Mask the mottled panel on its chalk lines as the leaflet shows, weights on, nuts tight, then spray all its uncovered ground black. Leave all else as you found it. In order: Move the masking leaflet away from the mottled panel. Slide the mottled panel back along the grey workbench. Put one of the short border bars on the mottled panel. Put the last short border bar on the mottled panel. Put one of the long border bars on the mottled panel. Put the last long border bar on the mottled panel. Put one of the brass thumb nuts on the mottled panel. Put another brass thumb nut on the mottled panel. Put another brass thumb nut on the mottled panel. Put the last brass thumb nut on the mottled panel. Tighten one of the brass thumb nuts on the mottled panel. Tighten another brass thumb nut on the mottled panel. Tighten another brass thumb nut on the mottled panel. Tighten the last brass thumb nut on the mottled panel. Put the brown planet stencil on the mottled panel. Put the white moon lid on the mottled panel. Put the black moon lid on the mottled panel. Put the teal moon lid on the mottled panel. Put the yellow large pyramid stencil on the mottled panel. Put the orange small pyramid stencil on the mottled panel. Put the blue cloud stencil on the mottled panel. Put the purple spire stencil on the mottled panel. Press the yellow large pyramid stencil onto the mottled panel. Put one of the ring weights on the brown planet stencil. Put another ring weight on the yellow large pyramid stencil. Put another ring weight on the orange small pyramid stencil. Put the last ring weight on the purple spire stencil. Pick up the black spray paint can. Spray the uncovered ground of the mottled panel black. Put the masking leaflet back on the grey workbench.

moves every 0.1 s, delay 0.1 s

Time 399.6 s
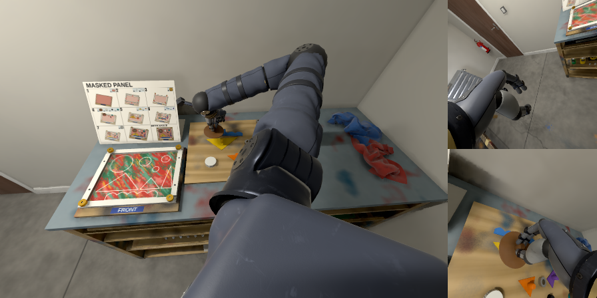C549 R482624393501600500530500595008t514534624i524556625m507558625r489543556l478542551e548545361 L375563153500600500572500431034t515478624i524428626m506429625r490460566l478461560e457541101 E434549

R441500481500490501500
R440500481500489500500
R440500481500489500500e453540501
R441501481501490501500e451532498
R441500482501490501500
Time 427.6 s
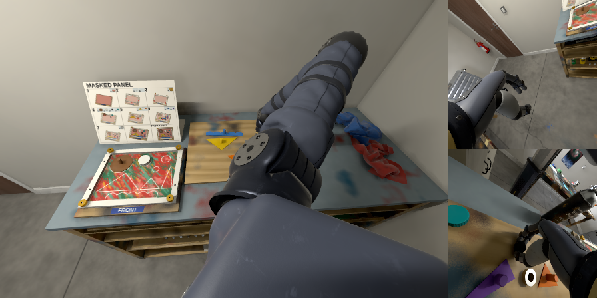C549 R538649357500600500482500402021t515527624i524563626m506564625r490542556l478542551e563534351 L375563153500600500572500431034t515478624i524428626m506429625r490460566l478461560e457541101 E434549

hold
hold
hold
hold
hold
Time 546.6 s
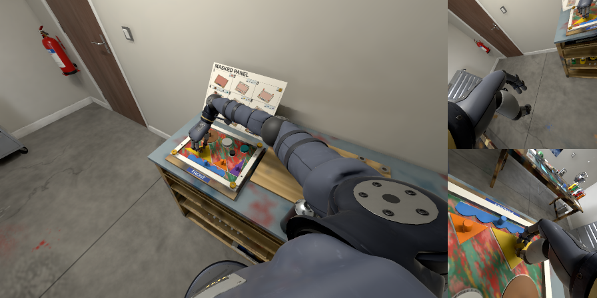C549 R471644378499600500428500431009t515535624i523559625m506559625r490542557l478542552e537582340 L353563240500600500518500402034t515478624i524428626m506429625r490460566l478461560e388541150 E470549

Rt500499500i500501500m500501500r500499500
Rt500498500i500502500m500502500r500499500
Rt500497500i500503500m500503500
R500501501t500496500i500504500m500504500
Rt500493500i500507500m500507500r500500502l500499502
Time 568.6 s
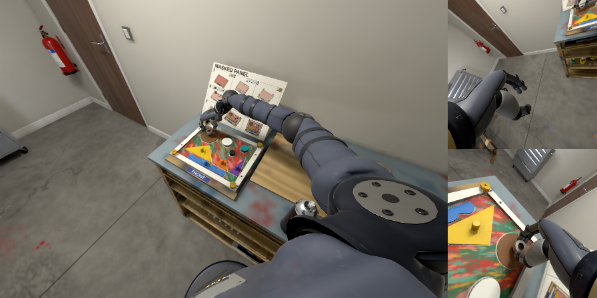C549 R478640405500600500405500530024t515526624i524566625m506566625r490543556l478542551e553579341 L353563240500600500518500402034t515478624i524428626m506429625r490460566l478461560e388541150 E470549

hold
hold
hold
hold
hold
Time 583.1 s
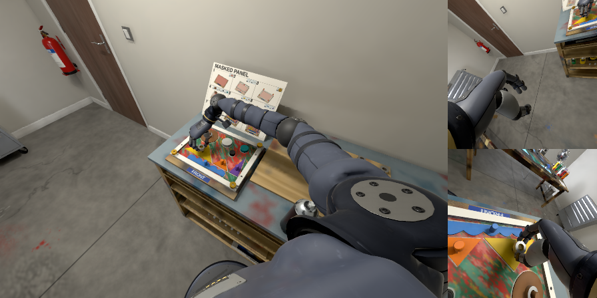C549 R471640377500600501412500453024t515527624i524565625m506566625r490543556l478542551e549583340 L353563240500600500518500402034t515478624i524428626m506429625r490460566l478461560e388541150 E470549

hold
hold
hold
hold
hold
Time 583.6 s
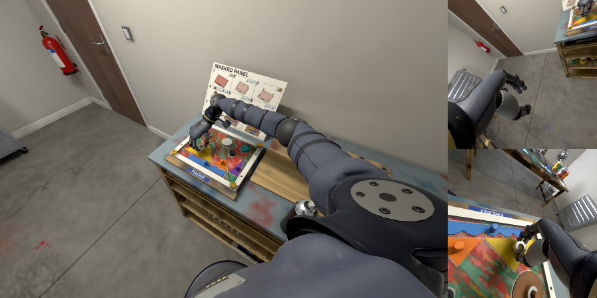C549 R471640377500600501412500453024t515527624i524565625m506566625r490543556l478542551e549583340 L353563240500600500518500402034t515478624i524428626m506429625r490460566l478461560e388541150 E470549

hold
hold
E495500
E474500
E442500
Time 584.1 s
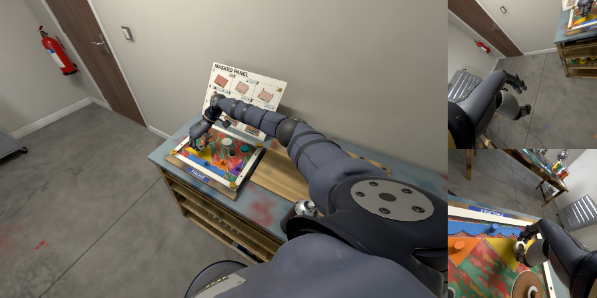C549 R470640377500600501412500453024t515527624i524565625m506566625r490543556l478542551e548583340 L353563240500600500518500402034t515478624i524428626m506429625r490460566l478461560e389541149 E470549

E412500
E394500
E396500
E417500
hold
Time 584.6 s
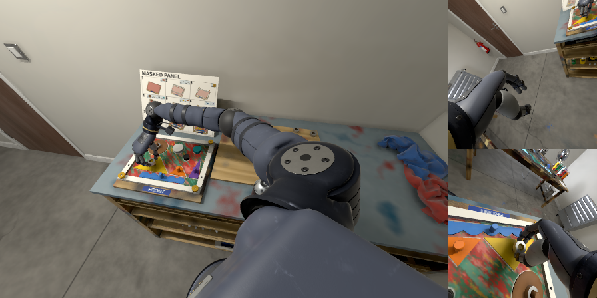C549 R411640352500600500440500420024t515527624i524565625m506566625r490543556l478542551e498583351 L363563178500600500558500419034t515478624i524428626m506429625r490460566l478461560e433541111 E445549

hold
hold
hold
hold
hold
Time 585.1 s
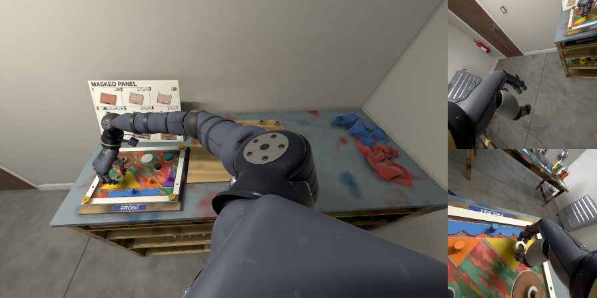C549 R392640335499600500454500411024t515527624i524565625m506566625r490543556l478542551e478583350 L374563156500600500571500430034t515478624i524428626m506429625r490460566l478461560e455541102 E435549

hold
hold
R500509500
R500516500
R501514500
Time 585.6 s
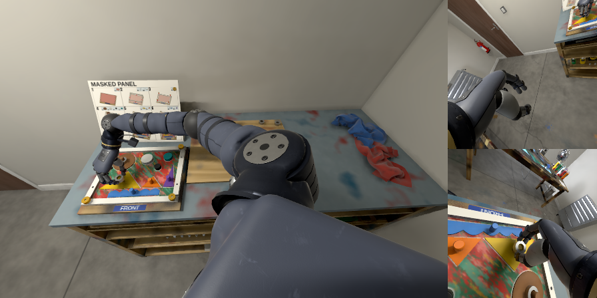C549 R392642335499600500454500411024t515527624i524565625m506566625r490543556l478542551e477583349 L374563156500600500571500430034t515478624i524428626m506429625r490460566l478461560e455541102 E435549

R501507500t501508498m500495498
Rt500503500i500499500m500498500
Rt500499500i500501500m500501500
Rt500498500i500503500m500502500
Rt500497500i500504500m500504500
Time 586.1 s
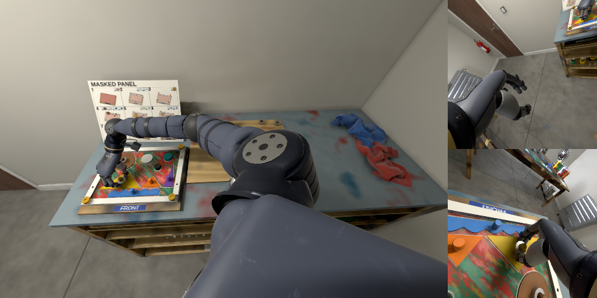C549 R392645335499600500454500411025t514525625i524565626m506567626r490543556l478542551e477585348 L374563156500600500571500430034t515478624i524428626m506429625r490460566l478461560e455541102 E435549

Rt500496500i500505500m500505500
Rt500495500i500507500m500506500r500499502l500500503
Rr500498506l500499503
Rt501498500r500499504l501498506
Rl500499504
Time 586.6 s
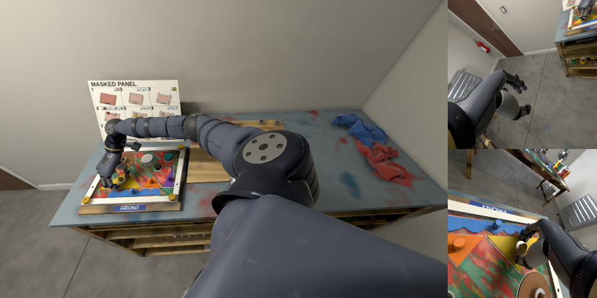C549 R392646335499600500454500411038t514520625i524573625m506574626r490542559l478541553e477585348 L374563156500600500571500430034t515478624i524428626m506429625r490460566l478461560e455541102 E435549

R500498500r500500502l500500503
R500488500l500500502
R502475502500501500500t500498500i500502500m500502500r500500502
R511466508500506500500r500500502
R523463514500512500500i500502500r500500502l500500501
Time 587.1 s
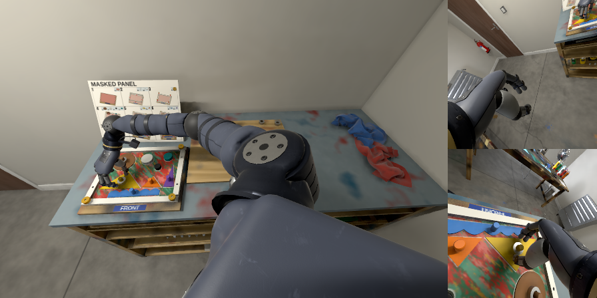C549 R393640336499600500454500411040t515519625i524574625m506575626r490541563l478540558e478583350 L374563156500600500571500430034t515478624i524428626m506429625r490460566l478461560e455541102 E435549

R538471523500519500500r500500502e554485528
R549483530499524500500e567484526
R554493533499527500500r500499501l501499501e572483520
R554498533499528500500r500499501
R554500533499528499500
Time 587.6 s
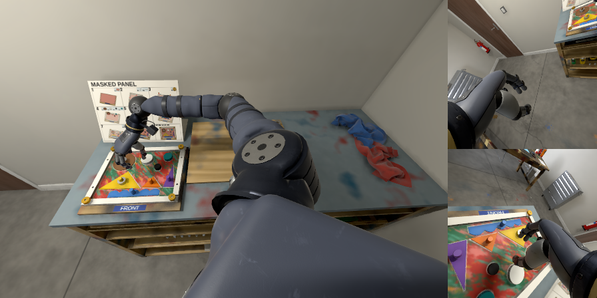C549 R413628349499600501424500435044t515518625i524576626m506576626r490541565l478540559e508575363 L374563156500600500571500430034t515478624i524428626m506429625r490460566l478461560e455541101 E435549

R553500533499527499500
R553500533500527500500
R554500533500528500500
R554500533500528500500
R553500533500527500500
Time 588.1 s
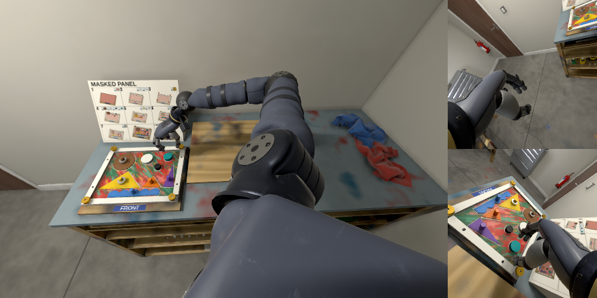C549 R443627367500600500402500482044t515517625i524576626m506576626r490540566l479539560e542558363 L374563156500600500571500430034t515478624i524428626m506429625r490460566l478461560e455541102 E435549

R553500533500527499500
R553500532499527499500
R554500533500528500500e522469483
R554500533500528500500
R553500533500528500500
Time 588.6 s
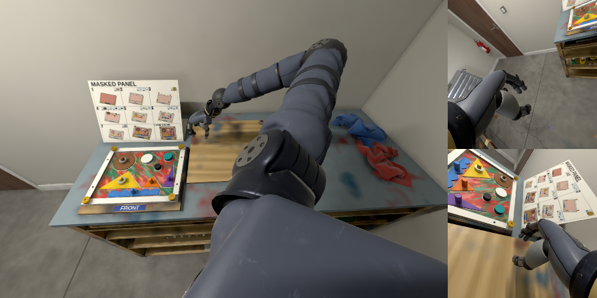C549 R473627386500600500406500534044t515517625i524576626m506576626r490540566l479539560e559537355 L374563156500600500571500430034t515478624i524428626m506429625r490460566l478461560e455541102 E435549

R554501534500528499500
R553500534500527500500
R553499534500528500500
R554500533500528500500
R554500533500528500500
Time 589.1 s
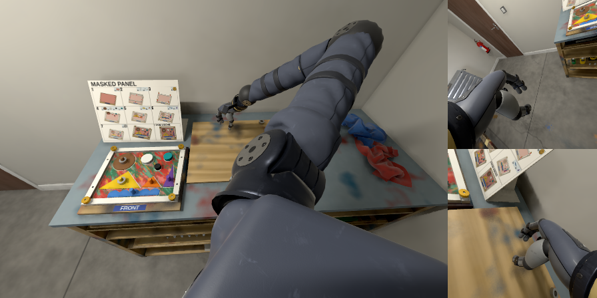C549 R502627404500600500436500577044t515517625i524576626m506576626r490540566l479539560e566529347 L374563156500600500571500430034t515478624i524428626m506429625r490460566l478461560e455541102 E435549

R554500533500528499500e510504493
R553500533500528499500e506506497
R553502533500528500500e501505501
R553504533500527500500e498509505
R549509531500525499500e494512509
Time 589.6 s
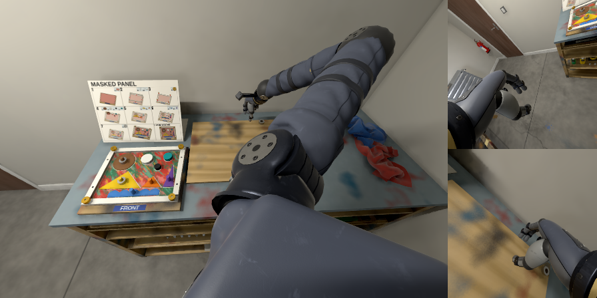C549 R531628422499600500484500599044t515517625i524576626m506576626r490540566l479539560e570530345 L374563156500600500571500430034t515478624i524428626m506429625r490460566l478461560e455541102 E435549

R543515528500523499500
R530519519500516499500
R515518510501508500500
R505511504501503500500
hold
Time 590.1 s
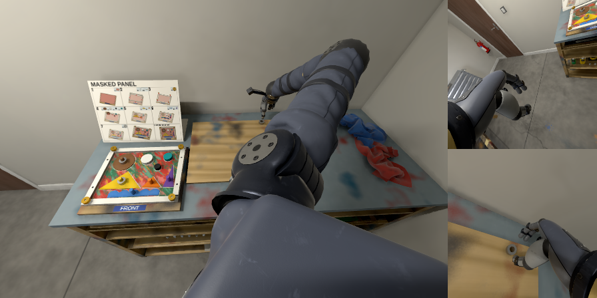C549 R551636434499600500519501598044t515517625i524576626m506576626r490540566l479539560e565537350 L374563156500600500571500430034t515478624i524428626m506429625r490460566l478461560e455541101 E435549

R500500499500500499500
hold
hold
hold
hold
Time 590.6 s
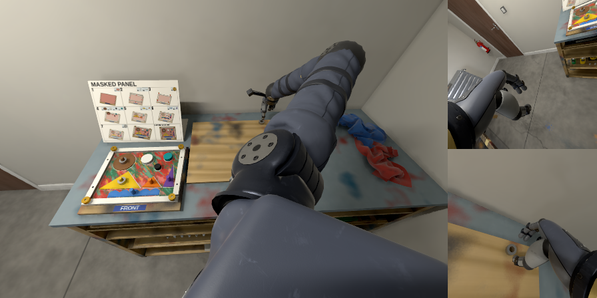C549 R551637435500600500520500598044t515517625i524576626m506576626r490540566l479539560e565538351 L374563156500600500571500430034t515478624i524428626m506429625r490460566l478461560e455541102 E435549

R500500500
R500505500
R500514501
R499520501
R499522501
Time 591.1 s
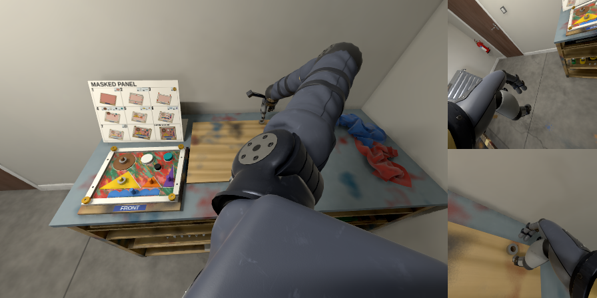C549 R551639435500600500520500598044t515517625i524576626m506576626r490540566l479539560e563540352 L374563156500600500571500430034t515478624i524428626m506429625r490460566l478461560e455541102 E435549

R500519501500500499500t500503500i500498500m500498500
R500515500t500508499i500496500m500496499r500500498l500501498
R500509499t500503500i500499500m500498500r501500500l500500499
R500503500t500499500i500499500r500500501l500500501
R500501500t500497500r500500501l500500501
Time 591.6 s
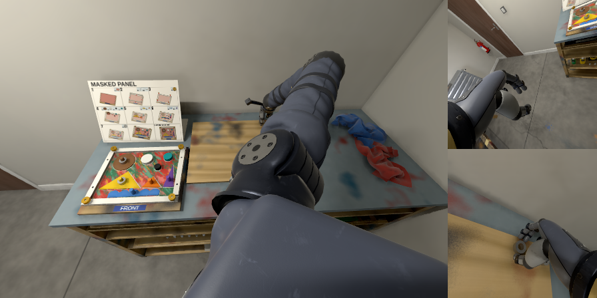C549 R551649435501600500520500598036t515523624i524574626m506573625r490540565l479539559e559545355 L374563156500600500571500430034t515478624i524428626m506429625r490460566l478461560e455541101 E435549

hold
Rt500505500i500495500m500494500
Rt500505500i500495500
Rt500505500i500494500m500494500
Rt500504500i500494500m500494500
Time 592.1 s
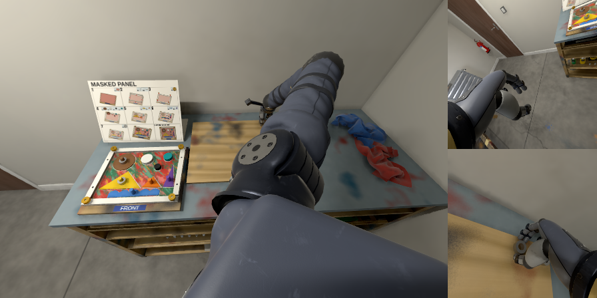C549 R551649435501600500520500598031t515523624i524570626m506570626r490540566l478539560e559545355 L374563156500600500571500430034t515478624i524428626m506429625r490460566l478461560e455541101 E435549

Rt500504500i500494500m501494500
Rt500499500i500499500m501499499
Rt500505499i500498499m500498498
Rt501510498i499497499m499496498r500500497l501500497
Rt501512497
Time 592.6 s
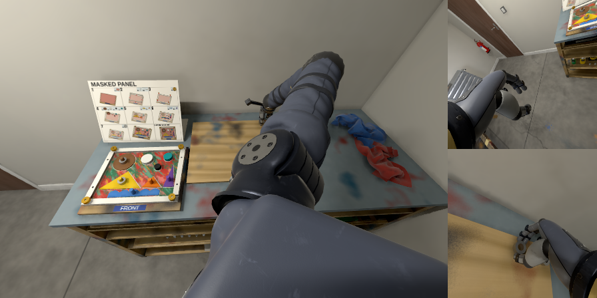C549 R551649435501600500520500598027t515524625i524566626m507566625r490540566l478539560e559545355 L374563156500600500571500430034t515478624i524428626m506429625r490460566l478461560e455541102 E435549

Ri499495499m500495499r500500497
Ri499494499r500500497l501500498
Rm500494498l501500498
Rr500500497l500500498
Rr500500497l500500498
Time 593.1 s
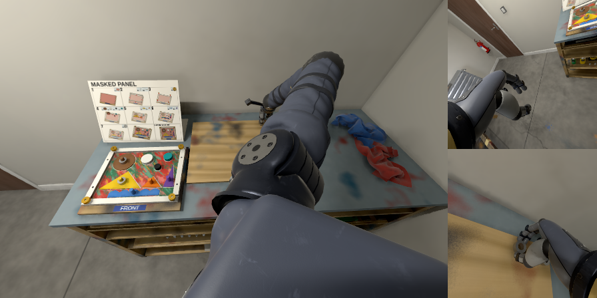C549 R551649435501600500520500598024t515526624i523566626m506566625r490540561l479539556e559545355 L374563156500600500571500430034t515478624i524428626m506429625r490460566l478461560e455541102 E435549

hold
Ri500494498r500501497l500501498
hold
R500499500
R500489500m500496499r499501499l500501499
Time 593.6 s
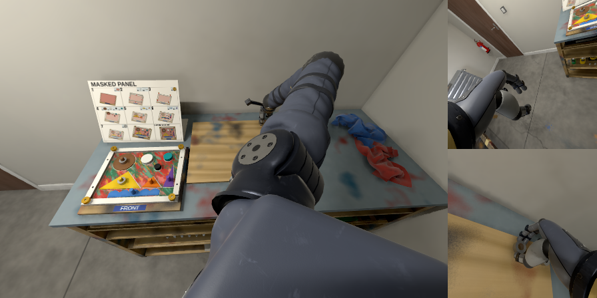C549 R551649435501600500520500598024t515526624i524565626m506565625r491541557l479540552e559545355 L374563156500600500571500430034t515478624i524428626m506429625r490460566l478461560e455541102 E435549

R500476500
R495462496500498501500
R488454490500495501500r500502499l500501499
R475461479500490500500
R459475468500483500500e517482481
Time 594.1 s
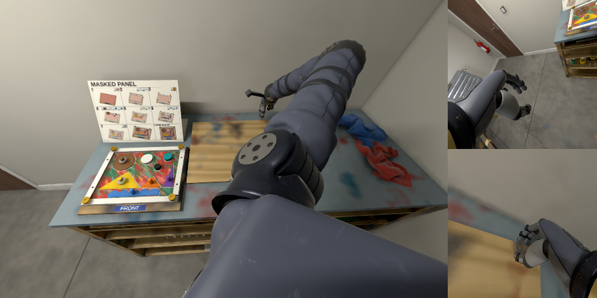C549 R549634433500600500517500599024t515526624i524565625m506565626r490542556l478541551e566536349 L374563156500600500571500430034t515478624i524428626m506429625r490460566l478461560e455541101 E435549

R449488462500480500500e514490485
R447496460499479500500e509495490
R447500460499479501500
R448501459499479501500
R448500459499478501500
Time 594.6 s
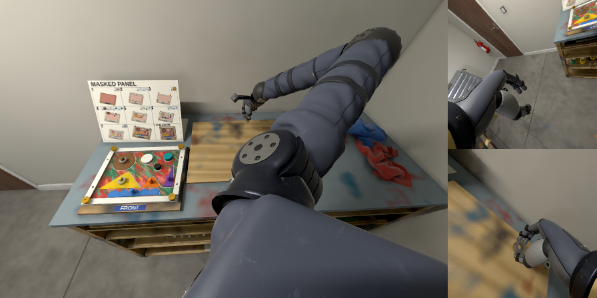C549 R523627413501600500481500598024t515526624i524565625m506565626r490543556l478542551e572530342 L374563156500600500571500430034t515478624i524428626m506429625r490460566l478461560e455541102 E435549

R448500459500478500500
R447501459500479500500
R447500460499479501500
R449501460499479501500
R449500460500479500500
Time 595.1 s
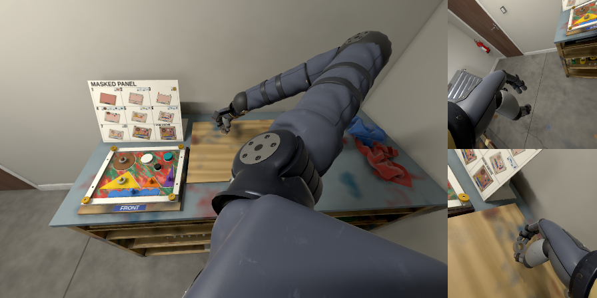C549 R494627391500600500444500583024t515526624i524565625m506565626r490543556l478542551e570533346 L374563156500600500571500430034t515478624i524428626m506429625r490460566l478461560e455541102 E435549

R448500460500479500500
R448500460499479500500
R448500460499479501500
R448500460499479501500
R448500460500479500500
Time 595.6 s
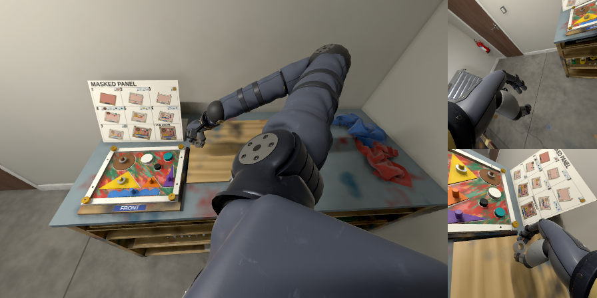C549 R466627369500600500416500554024t515526624i524565625m506565626r490543556l478542551e559542355 L374563156500600500571500430034t515478624i524428626m506429625r490460566l478461560e455541102 E435549

R448500460500479500500
R448500460500479501500
R449501460500480501500e454531512
R451505462500481500500e450528509
R454511465500481500500
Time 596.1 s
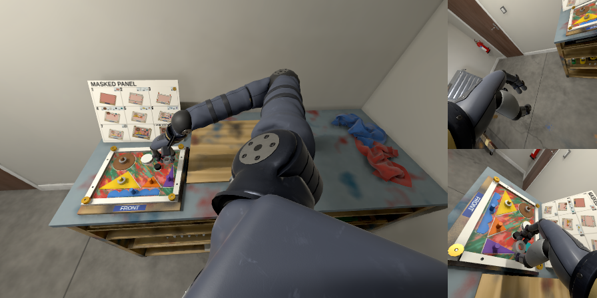C549 R438628346500600500401500517024t515526624i524565625m506565626r490543556l478542551e537560364 L374563156500600500571500430034t515478624i524428626m506429625r490460566l478461560e455541102 E435549

R467517474499486500500
R482518485499493501500
R493513494500497501500
hold
hold
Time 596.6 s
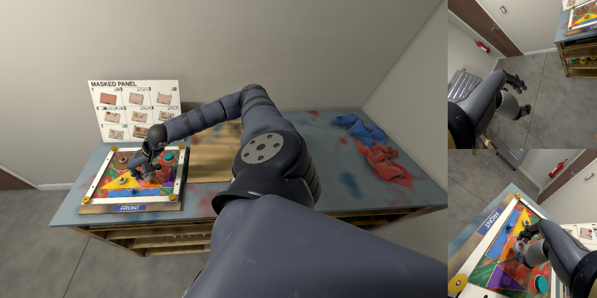C549 R423635334501600500400501495024t515526624i524565625m506565626r490543556l478542551e520571365 L374563156500600500571500430034t515478624i524428626m506429625r490460566l478461560e455541102 E435549

hold
Rt502510498i498494498m500495498
hold
hold
R502504501
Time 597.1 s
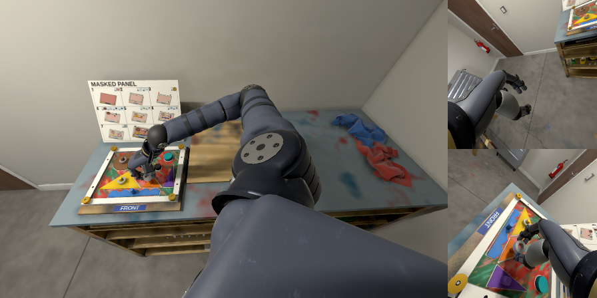C549 R422635334500600500400500495024t516526624i523565625m506565625r490543556l478542551e520571365 L374563156500600500571500430034t515478624i524428626m506429625r490460566l478461560e455541102 E435549

R502508501
R501508501
R500506500
R500506499
R500506499
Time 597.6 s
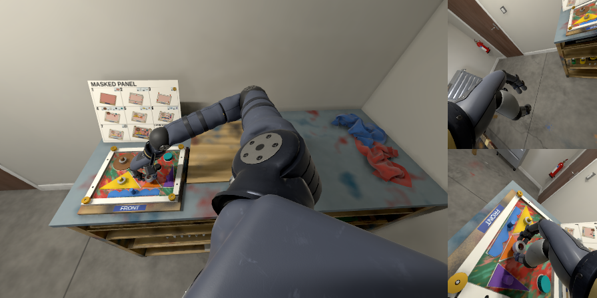C549 R423639335500600500400500495024t516526624i523565625m506565625r490543556l478542551e520572364 L374563156500600500571500430034t515478624i524428626m506429625r490460566l478461560e455541102 E435549

hold
R501503500500500500500t500511498i500495499m500497500
hold
hold
R500503500
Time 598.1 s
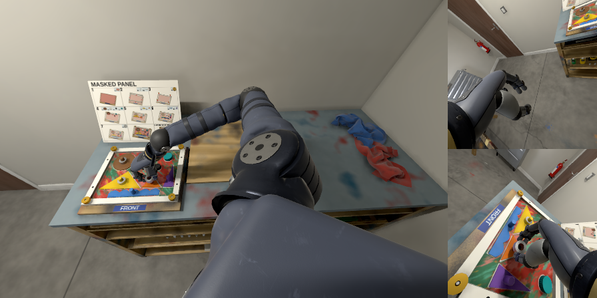C549 R423639335499600500400499495024t516526624i524565625m506565625r490543556l478542551e520572364 L374563156500600500571500430034t515478624i524428626m506429625r490460566l478461560e455541102 E435549

hold
hold
R500495500
R500488500
R500489500
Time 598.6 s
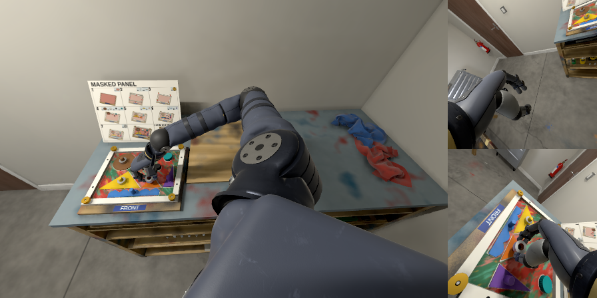C549 R423639335500600500400500495024t515526624i524565625m506565626r490543556l478542551e520572364 L374563156500600500571500430034t515478624i524428626m506429625r490460566l478461560e455541102 E435549

hold
hold
hold
hold
hold
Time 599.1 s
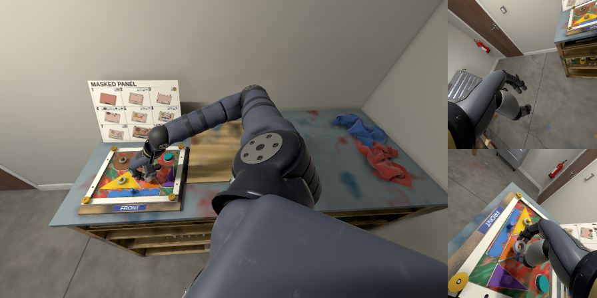C549 R423636334500600500400500495024t515526624i524565625m506565626r490543556l478542551e521571365 L374563156500600500571500430034t515478624i524428626m506429625r490460566l478461560e455541102 E435549

R500500501
hold
hold
hold
hold
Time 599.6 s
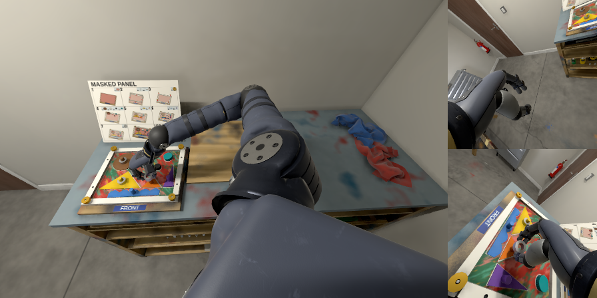C549 R423636335500600500400500495024t515526624i524565625m506565626r490543556l478542551e521571365 L374563156500600500571500430034t515478624i524428626m506429625r490460566l478461560e455541102 E435549

hold
hold
hold
hold
R500501500
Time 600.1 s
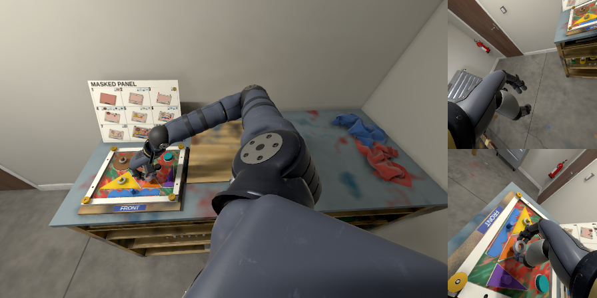C549 R423636335500600500400500495024t515526624i524565625m506565626r490543556l478542551e521571364 L374563156500600500571500430034t515478624i524428626m506429625r490460566l478461560e455541102 E435549

R499504500
R499507499501500500500
R500507499
R500506500
R500505500
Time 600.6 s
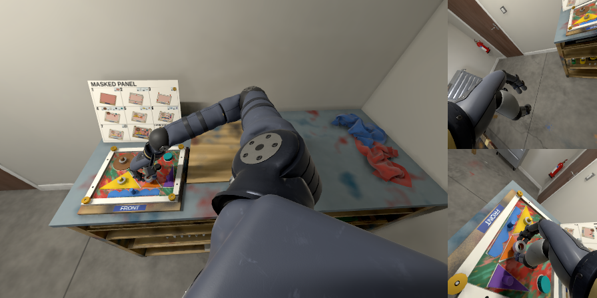C549 R423639335500600501400500495024t515526624i524565625m506565626r490543556l478542551e520572364 L374563156500600500571500430034t515478624i524428626m506429625r490460566l478461560e455541102 E435549

R500505500
R500504500
hold
hold
hold
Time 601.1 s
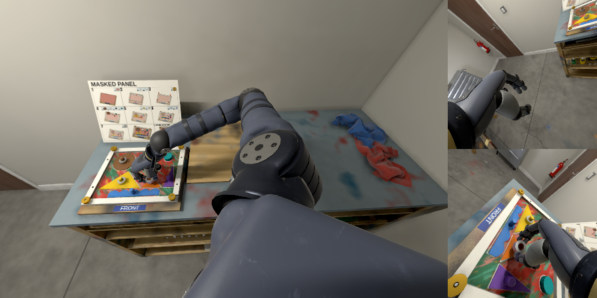C549 R423641335500600501400500495024t515526624i524565625m506565626r490543556l478542551e520573364 L374563156500600500571500430034t515478624i524428626m506429625r490460566l478461560e455541102 E435549

hold
hold
hold
hold
hold
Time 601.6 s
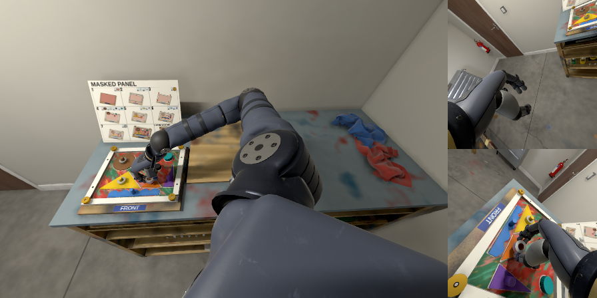C549 R423641335500600501400500495024t515526624i524565625m506565626r490543556l478542551e520573364 L374563156500600500571500430034t515478624i524428626m506429625r490460566l478461560e455541102 E435549

hold
hold
hold
hold
hold
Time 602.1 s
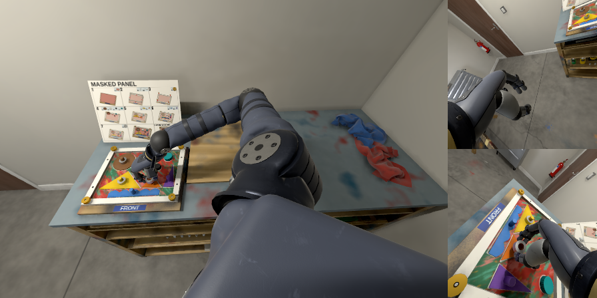C549 R423641335500600501400500495024t515526624i524565625m506565626r490543556l478542551e520573364 L374563156500600500571500430034t515478624i524428626m506429625r490460566l478461560e455541102 E435549

Rm500495498
hold
hold
hold
hold
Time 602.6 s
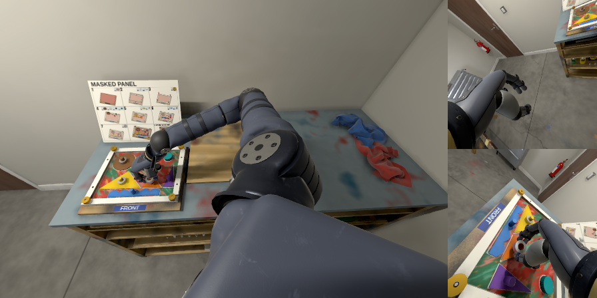C549 R423641335500600501400500495024t515526624i524565625m506565626r490543556l478542551e520573364 L374563156500600500571500430034t515478624i524428626m506429625r490460566l478461560e455541102 E435549

hold
hold
R500508500
R500515500
R501513500
